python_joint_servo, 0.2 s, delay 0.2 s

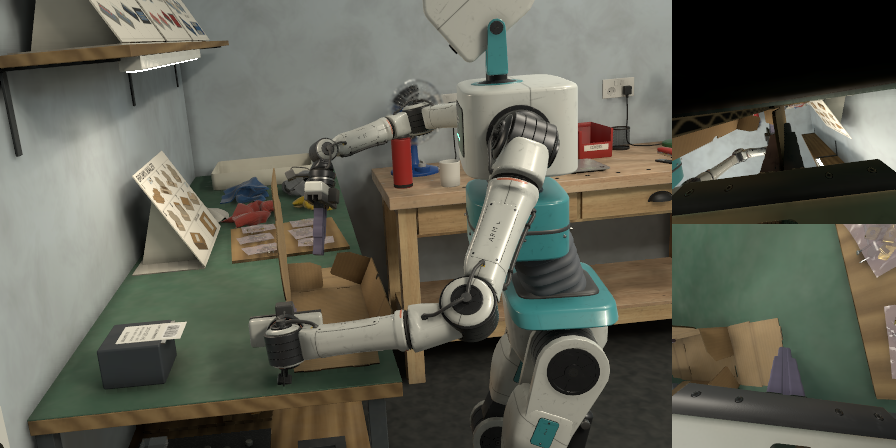R joints 80 58 -91 93 -77 64 -140, 499 -231 44, 7 42 -91, -16 -89 -42, 0. L joints 23 38 -22 68 -55 77 -95, 504 177 48, 17 -97 -16, 98 17 0, 2. Torso joints 376. Base. Camera 220 1477 568, 13 -96 -26, -99 -11 -8
right.servo_j([1.391, 1.016, -1.583, 1.627, -1.339, 1.113, -2.446])
right.gripper.move(0.000)
left.servo_j([0.402, 0.667, -0.378, 1.195, -0.957, 1.339, -1.657])
left.gripper.move(0.002)
torso.move(0.376)
base.move(0.000, 0.000, 0.000)

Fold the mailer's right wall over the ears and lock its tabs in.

right.servo_j([1.370, 0.990, -1.627, 1.605, -1.344, 1.056, -2.467])
left.servo_j([0.402, 0.706, -0.353, 1.286, -0.928, 1.323, -1.578])
left.gripper.move(0.000)
